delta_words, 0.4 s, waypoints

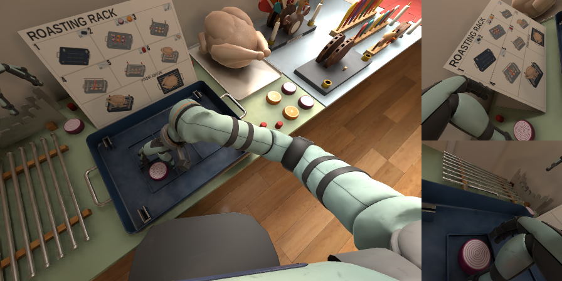R -136 458 161, -3 98 -21, -99 0 14, 67, tips 13 0 105, 18 80 106, 3 79 106. L -443 319 283, 7 100 0, -12 1 -99, 80, tips 13 7 104, 18 -86 105, 3 -86 105. Base. Head -6 50. Camera 514, 2 89 46, 100 -3 0

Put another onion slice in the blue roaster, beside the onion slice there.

R right 98 up 55 away 91 tipaway 1 cw 10 tipleft 1 open 13t500493500i500506500m500507500 L left 22 down 121 away 27 tipnear 1 ccw 13 tipleft 4 close 1t500500500i500501500m500500500 B500500500
